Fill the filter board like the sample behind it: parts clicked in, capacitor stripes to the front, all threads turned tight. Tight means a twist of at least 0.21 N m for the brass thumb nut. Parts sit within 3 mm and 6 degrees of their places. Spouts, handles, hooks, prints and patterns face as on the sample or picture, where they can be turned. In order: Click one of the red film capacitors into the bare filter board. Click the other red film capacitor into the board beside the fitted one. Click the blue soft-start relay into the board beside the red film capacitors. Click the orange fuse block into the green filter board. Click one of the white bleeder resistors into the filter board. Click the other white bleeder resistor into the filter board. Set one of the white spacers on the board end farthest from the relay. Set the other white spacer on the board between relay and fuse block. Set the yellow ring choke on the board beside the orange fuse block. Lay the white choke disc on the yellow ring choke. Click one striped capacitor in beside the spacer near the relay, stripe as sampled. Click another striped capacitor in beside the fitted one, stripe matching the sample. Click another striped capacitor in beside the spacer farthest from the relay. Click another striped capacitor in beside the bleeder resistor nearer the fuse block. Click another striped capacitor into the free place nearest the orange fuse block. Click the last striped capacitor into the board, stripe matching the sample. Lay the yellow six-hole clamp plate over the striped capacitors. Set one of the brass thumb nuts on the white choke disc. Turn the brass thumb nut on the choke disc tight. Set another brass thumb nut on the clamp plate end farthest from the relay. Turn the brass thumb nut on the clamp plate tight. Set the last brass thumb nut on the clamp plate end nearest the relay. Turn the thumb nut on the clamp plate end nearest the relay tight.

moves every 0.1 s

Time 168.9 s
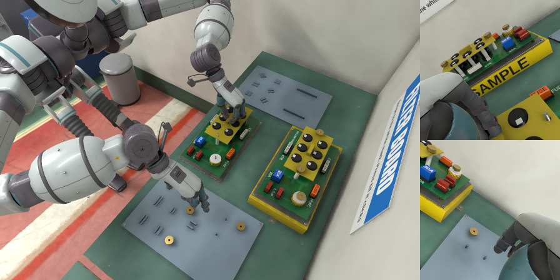C554 R486693334500600500584500445084t523487652i522628653m509554592e356652309 L525703425506600496414507551006t522457653i534430655m509430654e511641555

hold
hold
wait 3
R501501500t500507502i500492502 L500499500t502484495i499508497m499507497
R502503500t500510502i500489502 Lt501495499i500503499m500503499
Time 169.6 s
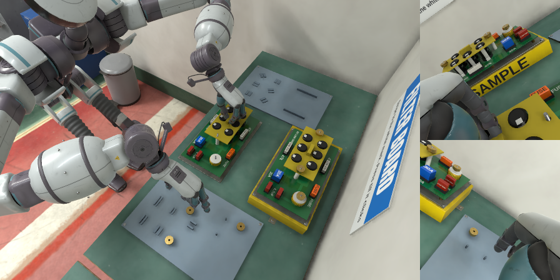C554 R486693334500600500584500445083t522487652i522627653m509554592e356652309 L525702425506600496414507551007t522457653i534430655m509429654e511641555

R501506500t500513501i500487501 L500498500t500501500i500499500m500499500
R500507500t499512500i499489500 L500496500
R500508500t499510500i499490500 L500486500i499499500m500499500
R500509500t500509500i500490500 L501473502t500500499i500499500m500499500
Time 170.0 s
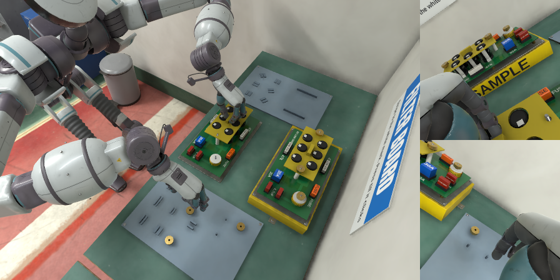C554 R487696334500600500584500445061t521502653i521613655m509554592e356653309 L525701425506600496414507551010t522459653i534429655m509428654e510640555

R500510500500500499500t500510500i500489500 L505462507t500502500i500496500m500496500e494484509
R500511500t500510500i500489500 L510458514t500507500i500491500m500493500
R500511500t500510500i500489500 L517462525500500501500t500509501i500490500m500491500
R500511501t500509500i500489500 L522471533501501502500t500506500
